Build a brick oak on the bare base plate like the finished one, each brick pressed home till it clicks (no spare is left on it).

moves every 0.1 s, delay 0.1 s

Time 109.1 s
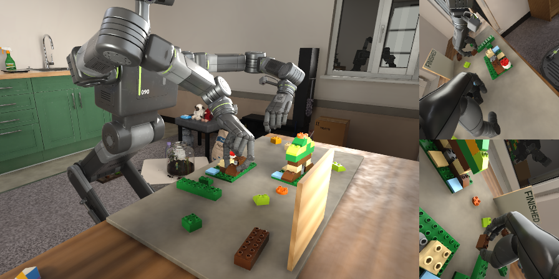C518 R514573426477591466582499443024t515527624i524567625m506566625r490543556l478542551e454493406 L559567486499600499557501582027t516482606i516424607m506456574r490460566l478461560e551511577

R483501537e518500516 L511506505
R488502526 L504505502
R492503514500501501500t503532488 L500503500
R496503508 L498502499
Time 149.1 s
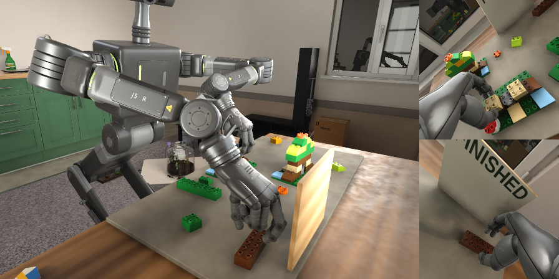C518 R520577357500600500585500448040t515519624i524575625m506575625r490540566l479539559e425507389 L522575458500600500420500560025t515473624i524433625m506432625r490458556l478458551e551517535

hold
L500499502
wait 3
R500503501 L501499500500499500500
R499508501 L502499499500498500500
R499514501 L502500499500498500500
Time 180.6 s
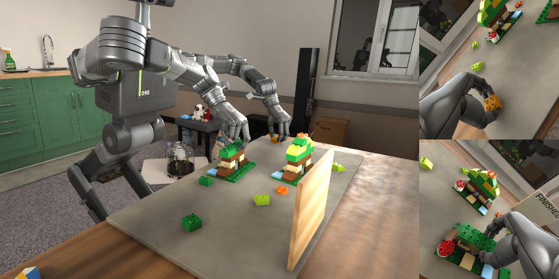C518 R519569450500600500583500445032t515522624i523569626m507570625r490541558l478541552e452496403 L570585520500600500451500587026t515473624i524433625m506433625r490458556l478458551e532515612

Rt500496500r500499504l501498503
Rt500499500r500498503l501498504
Rt500501500r500499503l501499505 L499498500
R499498500 L498493499
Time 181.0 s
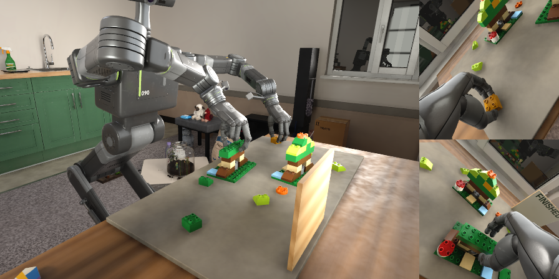C518 R519569450500600500583500445042t515518624i523575626m507575625r490539562l479539556e452496403 L570585520500600500451500587026t515473624i524433625m506433625r490458556l478458551e532515612

R499497500r500500502l500501503 L497486497
R498491500r500500502l500500502 L489479487500498500500
R497485498500498499500 L480476476500495500500e510494489
R495480488500494499500r500501501 L472476466500493500500
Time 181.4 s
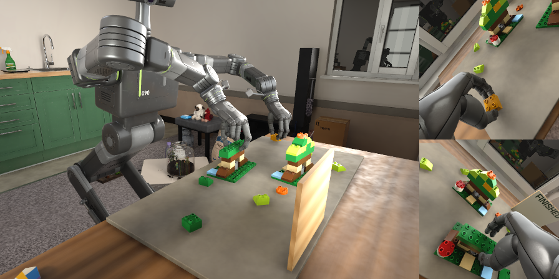C518 R519567450500600500584500445041t515519624i523575626m507575625r490539565l478539559e451494403 L567579516500600500449500586026t515473624i524433625m506433625r490458556l478458551e534514610

R492480475500490500500r500501501e468488483 L468477460500493500500
R488483461500486500500e453491476 L466479457500492500500
R485487453501483500500 L467480456500491500500
R484490450500481500500 L467481455500491500500
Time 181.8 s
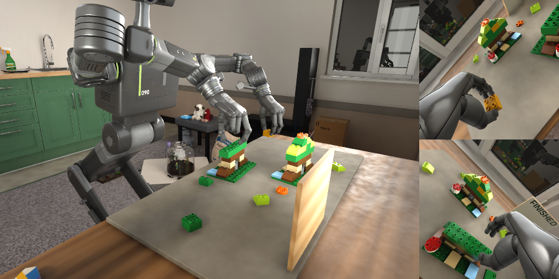C518 R515560439500600500591500459041t515519624i523575626m507575625r490540566l479539560e433491394 L555571501500600500440500580026t515473624i524433625m506433625r490458556l478458551e543512597

R485493452500481500500 L468482455500491500500
R486494454500481500500 L469482455500490500500e522490435
R486496455500481500500 L470483454500490500500e518487431
R487497456500480500500 L469484454500490500500e512487428
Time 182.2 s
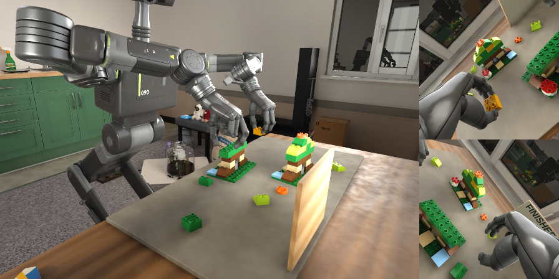C518 R510557420500600501599500484041t515519624i523575626m507575625r490540566l479539560e413495388 L542564482500600500430500572026t515473624i524433625m506433625r490458556l478458551e552508572

R487499458500480500500 L468485455500491500500e505489429
R488499459499480500500 L467485456500491500500e498489429
R487501460499480500500 L466486457500492500500e492490430
R486505462499480500500 L466491457500492500500e487495432
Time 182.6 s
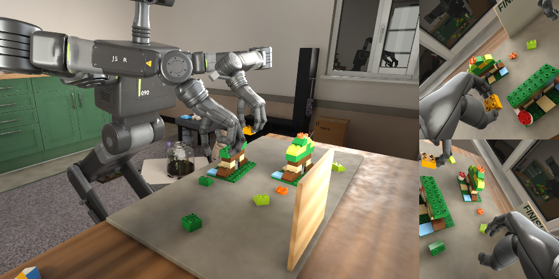C518 R505557402500600500599500511041t515519624i523575626m507575625r490540566l479539560e403499387 L529558464500600500422500562026t515473624i524433625m506433625r490458556l478458551e552504543

R483507463500480500500 L467496459500493500500e483498437
R479509464500481500500 L473504467499494500500e484501452
R476513465500481500500 L482510478499496500500
R477520469499481500500 L491511490
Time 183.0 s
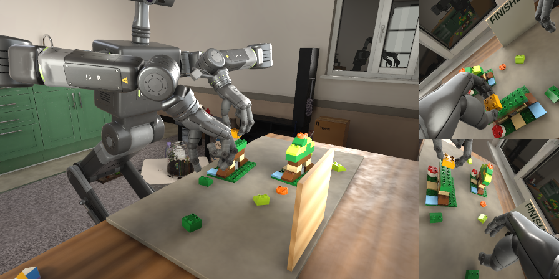C518 R497561387500600501593500536041t515519624i523575626m507575625r490540566l479539560e399506386 L517558449500600500416500554026t515473624i524433625m506433625r490458556l478458551e546504523

R480528473499481500500 L497508497500499500500
R486530482499485500500 L500505501
R492527491499489500500 L500503501499499500500
R497519498499493500500
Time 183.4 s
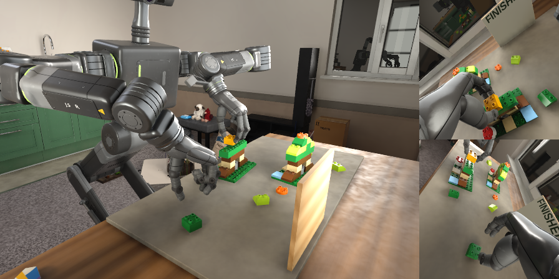C518 R490572377500600501583499556041t515519624i523575626m507575625r490540566l479539560e400513386 L516561447500600500415500553026t515473624i524433625m506433625r490458556l478458551e545506521

R499511500500496500500
R500505501
R500501501
R500500501
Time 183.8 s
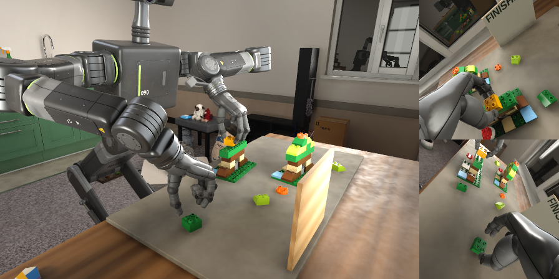C518 R490577376500600501580499561041t515519624i523575626m507575625r490540566l479539560e402515386 L516561447500600499415500552026t515473624i524433625m506433625r490458556l478458551e545506521

hold
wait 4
R500498503 L500499503
R501498503
L500499503
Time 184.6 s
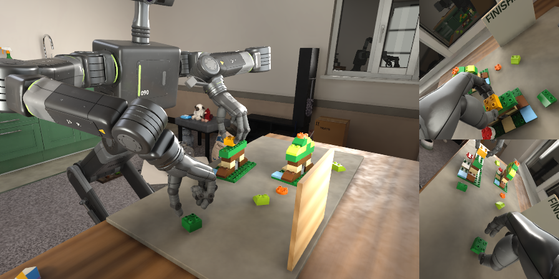C518 R490577376500600501580499560041t515519624i523575626m507575625r490540566l479539560e402515386 L516561447500600499415500552026t515473624i524433625m506433625r490458556l478458551e545506521

R500498501
hold
hold
R500503501e502498500 L500500501500501500500
R500508501 L501501500500502500500
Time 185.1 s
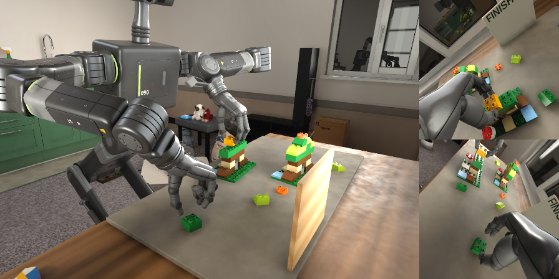C518 R490577376500600501580499560041t515519624i523575626m507575625r490540566l479539560e402514386 L516561447500600499415500553026t515473624i524433625m506433625r490458556l478458551e546506521

R501514501 L502503501
R500516501 L501503501
R500514502 L500505502t505469489i498517495
R500508502t500503500i501496500m499497500 L500505501
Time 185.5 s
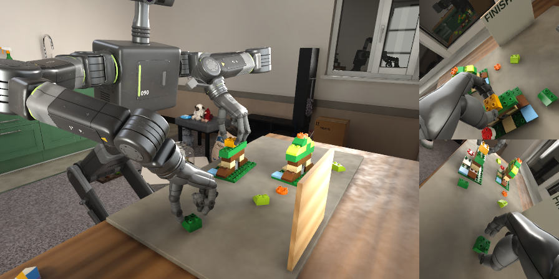C518 R490583376500600501580500560041t515519624i523575626m507575625r490540566l479539560e403517386 L516563447500600499416500554026t515473624i524433625m506433625r490458556l478458551e546507522

R500503501t500505500i501494500m499495500 L500506502
R500501501t500505500i500494500m500495500 L500508502
Rt500504500i500493500m500495500 L500510503
R500499501t500504500i500493500m500495500 L500509503
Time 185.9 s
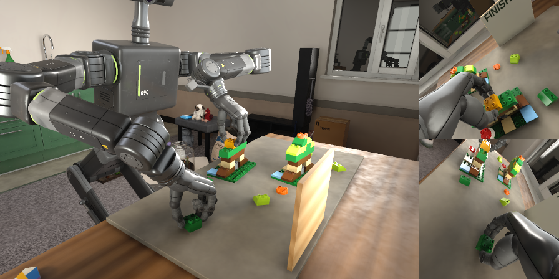C518 R490585376500600501580499560031t515523624i524569626m506570625r490540566l479539560e403517386 L516564447500600499416501554025t515474624i524433625m506433624r490458556l478458551e546508522

Rt500499500i500498500m500495500 L500509503
Rm500497500
Rt501514497i499492498m500495498r500500499l500500499 Lt503468487i498515495m500514494
Rt503528492i498486496m500490496r500500497l501500497
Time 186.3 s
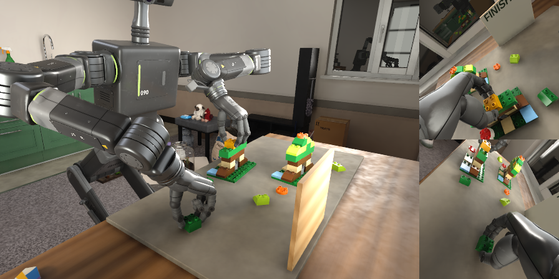C518 R490585376500600501580499560029t515522625i524566626m506566626r490540566l479539560e403517386 L516564447501600499416501554025t515474624i524433625m506433624r490458556l478458551e546508522

Rt504536486i497481493m499486493
Rt504535487r500500497l501501497
R500497501i497480493m499485493r500500497l501501497 Lt502475492i498511497m499511497
R501492501r500500497 L499504502t501491498i499504499m500504499
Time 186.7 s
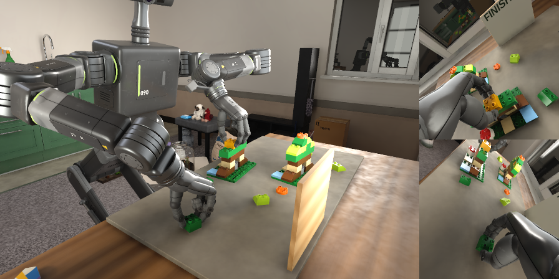C518 R490585376500600501580499560025t515525624i523565626m506566625r490540562l479539556e403517386 L517564447500600499416501554025t515474624i524433625m507433624r490458556l478458551e546508522

R502486504499502500500r500500497l500500498 L499499501t500501500i500499500m500499500
R507479515499506500500r500500497l500500498 L499498501t500501500
R511474527500511500500 L499496502t500502500i500498500m500499500
R516472538500515500500r499501498l500501498e495481500 L499490502t500501500i500498500m500498500
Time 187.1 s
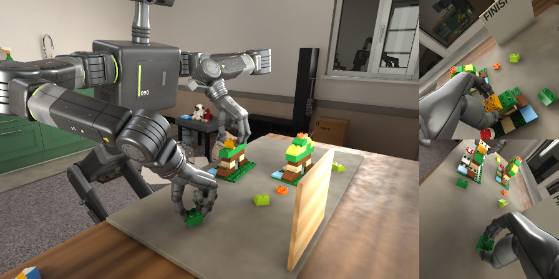C518 R492579380500600500583500556025t515525624i524565626m506566625r491540559l479540553e401514386 L516564447500600500416500554030t515476624i524432625m507432624r490458556l478458551e546508522

R518474544500518500500e498478501 L502484503500499500500t500505500i500495500m500494500r500501501l500501501e500489502
R518478547500519500500e503478501 L511481507500498500500m500494500r501503503l500500503
R517481547500520500500m499485494r500501499l500501499e507480501 L523481512500496500500m500496501r500502506l500501504
R516485545500520500500e513479502 L535487520500494500500l501502506
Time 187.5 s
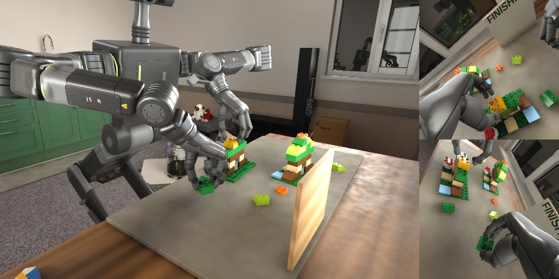C518 R499570397500600500594500535025t515525624i524565626m506566625r490541557l479541552e402505386 L519558448500600500415500552039t515480624i524427625m507426624r490460558l478458553e547504525

R516485545501520499500 L545491524500492500500i500499501r500500503
R516483544501520499500r500502499 L549495527500491500500r500500502l500500502
R514484544500520500500 L549501528500491500500i500499500r500500502l500500502
R515482543500520500500 L549503527500490500500r500500502
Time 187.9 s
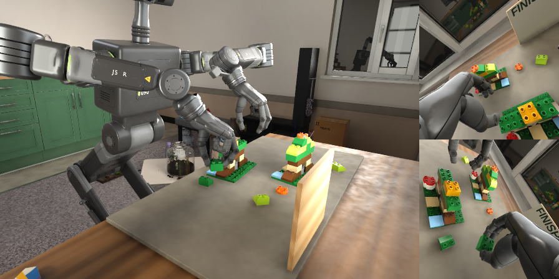C518 R505564414500600500600500508025t515525624i523565626m505566625r490542556l478542551e410497388 L537555457500600500410500543041t515481624i524425626m507425625r490460563l478460558e552504541

R516480543500520500500e538480510 L549504526500490500500r500500502e505503533
R516479544501520500500e543479514 L548507527500489500500r500500502e503502530
R516479545500520500500e547478518 L547509527500489499500l501501501
R517482547500520500500e551479523 L545512528500489499500
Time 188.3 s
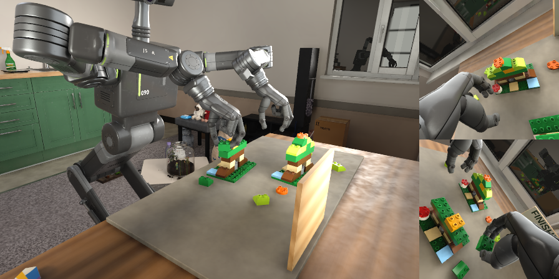C518 R512556431500600500598500481025t515525624i523565626m505566625r490543556l478542551e426489392 L557558468499600500404500529041t515481624i524425625m507425625r490460565l478460559e553505554

R518486548500519500500e555483529 L544515528500489500500
R517494546501517499500e551488530 L545514529500489500500
R513506539501515500500e547497530 L545515529500490500500
R509515526500512500500e537503524 L543515527500491499500
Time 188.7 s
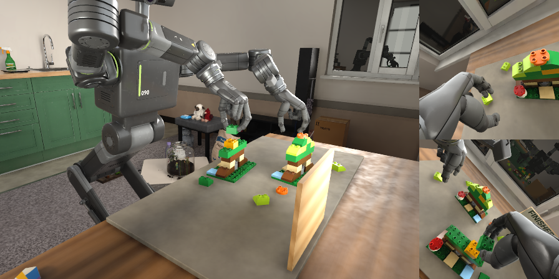C518 R519553450500600500591500458025t515525624i523565626m505566625r490543556l478542551e447484404 L576564479499600500401499514041t515481624i524425625m507425625r490460566l479461560e554509563

R505521515500509500500e526509516 L538520524500492499500e499505510
R501519506500506499500 L527523517500493499500e500512505
R500512502 L516521509500495499500e500513502
R499505500500502500500 L506516504
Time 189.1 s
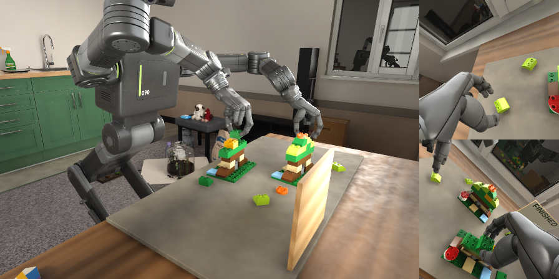C518 R522560456501600500585499447025t515525624i523565626m505566625r490543556l478542551e455487408 L590573488500600500400500504041t515481624i524425625m507425625r490460566l479461560e553513567

R498502500 L501509501500499500500
R498501500 L498505500500499500500
L499502500
L499500500
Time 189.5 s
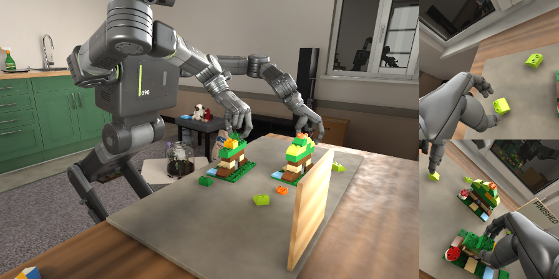C518 R521561456500600500584500446025t515525624i523565626m505566625r490543556l478542551e455487409 L591577488500600500400500502041t515481624i524425625m507425625r490460566l479461560e553514566

hold
hold
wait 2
R498499499t503534487m500486494 L498498499
R497499498 L498498498
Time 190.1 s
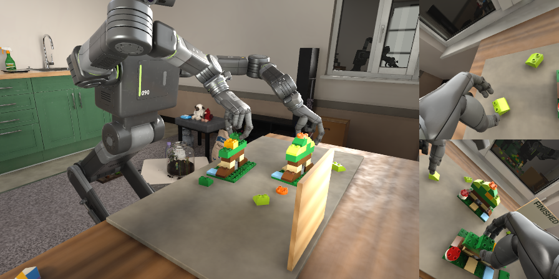C518 R521561456500600500584500446025t515525624i523565626m506566625r490543556l478542551e455487409 L591577488500600500400500502041t515481624i524425625m507425625r490460566l479461560e553514566

hold
hold
R499499500
hold
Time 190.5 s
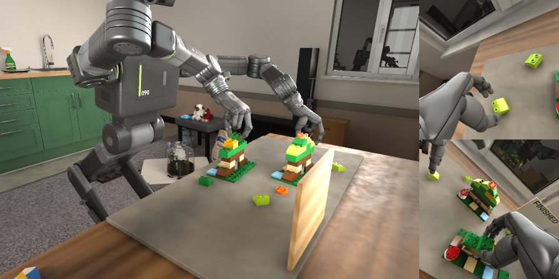C518 R521561455500600500584500446025t514525624i523565626m506566625r490543556l478542551e455487408 L591577488500600500400500502041t515481624i524425625m507425625r490460566l479461560e553514566

hold
R499500498501503499500 L498503500
R499500496501505499500 L498508499
R499501496 L498515499
R499501498500502500500 L498517500
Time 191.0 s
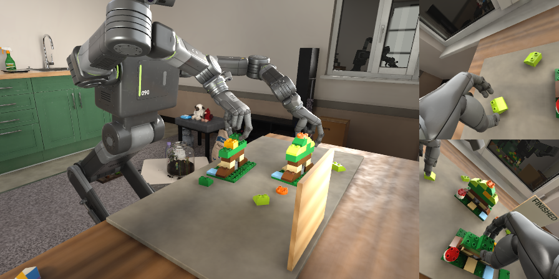C518 R521562454501600500582500442025t514525624i523565626m506566625r490543556l478542551e455488408 L590580488500600500400500502041t515481624i524425625m507425625r490460566l479461560e553516565

R499503499 L499514500
R499503500 L499508500t500498500i500502500m500503500
R498504500 L499503500t500496500i500504500m500505500
R498504500 Li500504500m500505500
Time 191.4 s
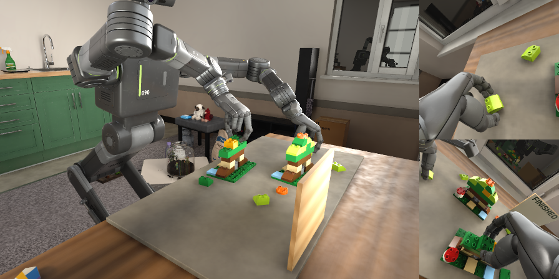C518 R521563454501600500581500442025t513525624i523565626m506566625r490543556l478542551e455489408 L590585488500600500400500502038t515480624i524427625m507428625r490460566l479461560e553518565

R498506500 Lt500496500i500504500m500505500
R498508499 Li500504500m500505500
R498510499 Lt500497500i500504500m500505500
R497510499 Lt500502500i500504500m499500500
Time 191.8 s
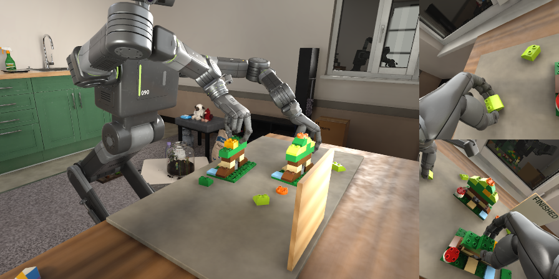C518 R521564454501600500581499442025t513525624i523565626m506566625r490543556l478542551e456490408 L590585488500600500400500502030t515477624i524432625m507433626r490460566l479461560e553518565

Rt506534487 Li500504500
Lt500494499i500502499m500504498l500500499
Rt505534487m499485494 Lt502479495i499507498m500511496r500499498l500500498
Lt503468490i498512496m500515494r500500497l501500497
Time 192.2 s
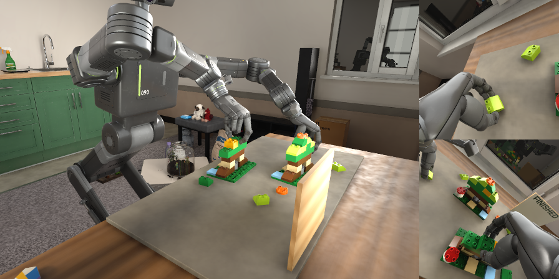C518 R521564454502600500581499442025t514525624i523565626m506566625r490543556l478542551e455490408 L590585488500600500400500502028t515476624i524434625m506434625r490460565l479461559e553518565

Lt504467488i498515495m499516493r500500497
R498506500t502518495i499490497m500492497 Lr500500497l501499497
R498501500t501500500i500499500m501500500 Lm499517493r500500497
R498498500t500499500i500501500m500501500 Lr500500497l500500498
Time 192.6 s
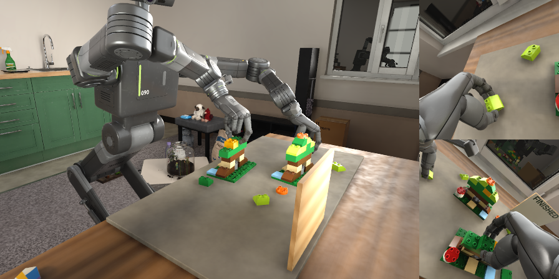C518 R521564454501600500581499442027t513524624i524565626m506566625r490543556l478542551e456490408 L590585488500600500400500502026t515475624i524434625m506434625r490460562l479460556e553518565

R498498500t500499500i500502500m500502500 Lr500500497l500500498
R498494501t500499500i500502500m500502500
R498487500500499500500t500498500i500503500m500502500e496491500 Lt503469488r500499497l500499498
R502481493500497500500t501494500i500509500m500507500r500499504l500500502e491489497
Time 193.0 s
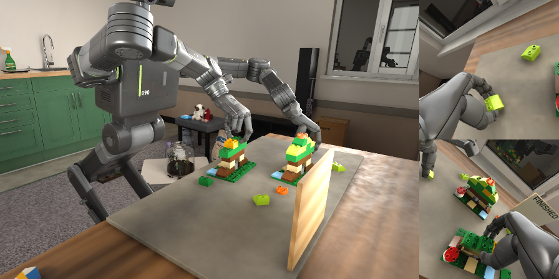C518 R521562454501600501582500442032t513522624i524568626m506569625r490543556l478542551e455488408 L590585488500600500400500502026t516475624i524434625m507434625r490460559l479460553e553518565

R507479482500493500500t501496500i500507499l500499503e483491490
R514480469500489500500t501498500m500504500r500498507l501497504e477496484 L498495499r500499499l500499498
R519483458500486500500l501498505e473501480 L498490499
R522488451500483500500r500501503l500500503e475506481 L491483495
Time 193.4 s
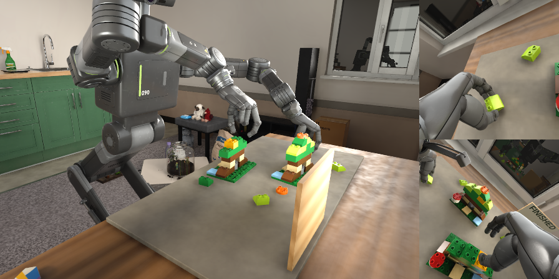C518 R527554443500600500589500454042t514518624i524575625m506575625r490541562l479539556e447486403 L590583488500600500400500502026t516475624i524434625m507434625r490459557l478459551e553517565

R523493450500481500500r500500502l500500503 L480478489r499499499
R523498451500480499500r500500502 L468475482e502488486
R522503453500481499500l500500502 L461475478e502487480
R520510453499481500500l500500501 L457476475500502500500e501489476
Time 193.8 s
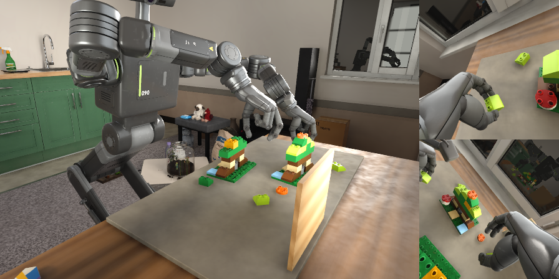C518 R536554423500600501598500478042t514518624i524575625m506575625r490541565l479539559e440492397 L579575482500600500400500502026t516475624i524434625m507434625r490458556l478459551e554513561

R518515454499480500500r500499501 L455478473500504500500e500491474
R512519454499480499500 L455479472500508500500
R504522454500481499500 L455480472500512500500t500472489i499507498m499523490r500499500l500499500
R498522460499484499500 L455481472500516500500t499473490i499501501m499526489
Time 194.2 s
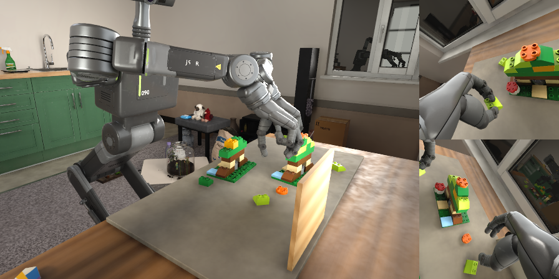C518 R542561405500600501600500505042t514518624i524575625m506575625r490540566l478539559e440503395 L562566470500600500401501512015t518469623i522447621m506431626r490458556l478459551e554510551

R496522474499488499500 L454481471500518500500e497490475
R497518488499492499500 L454481472500519501500e496487475
R499513496 L455480473500518501500t499474490m499527487
R499507499499498500500 L455481474500517500500
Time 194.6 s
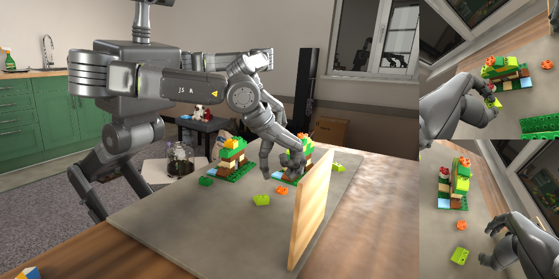C518 R541569397501600500599499517042t514518624i524575625m506575625r490540566l478539559e440511394 L544559459500600500407500536015t518469623i522446622m505431627r490457556l478458551e552505541

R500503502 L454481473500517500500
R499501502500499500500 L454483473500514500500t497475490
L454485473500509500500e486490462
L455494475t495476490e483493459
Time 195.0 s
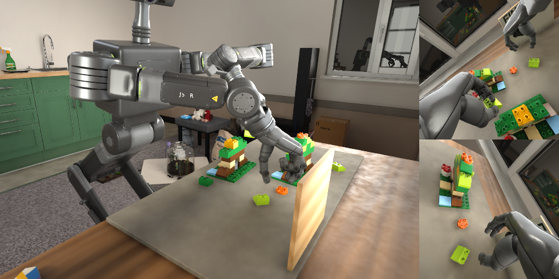C518 R541570397500600500598500518042t514518624i524575625m506575625r490540566l478539559e440512394 L525552448500600500415500553014t519468623i522446622m502431627r490457556l478458551e548502528

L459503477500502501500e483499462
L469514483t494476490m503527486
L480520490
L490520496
